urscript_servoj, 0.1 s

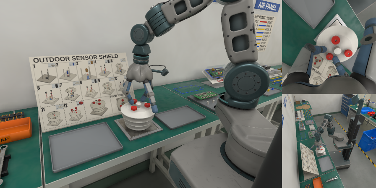R joints 27 -74 13 115 3 51 -56, 458 171 113, 5 1 -100, -18 98 0, 32, tips 0 -23 157, 123 0 138, 0 28 159, -124 0 138. Torso joints 538. Base. Camera -136 396 411, 85 -34 -40, -35 -93 5
servoj([0.4762, -1.2881, 0.2195, 2.0002, 0.0483, 0.8814, -0.9779])
rq_move(205)
set_thumb([0.000, -0.023, 0.157])
set_index([0.123, 0.000, 0.138])
set_middle([0.000, 0.028, 0.159])
set_ring([-0.124, 0.000, 0.138])
set_torso([0.538])
set_base([0.000, 0.000, 0.0000])

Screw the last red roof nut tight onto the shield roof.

servoj([0.4548, -1.2396, 0.2611, 1.9422, 0.0360, 0.9050, -0.9870])
rq_move(212)
set_index([0.123, 0.000, 0.139])
set_middle([0.000, 0.024, 0.158])
set_ring([-0.123, 0.000, 0.139])
set_base([0.000, 0.000, 0.0006])
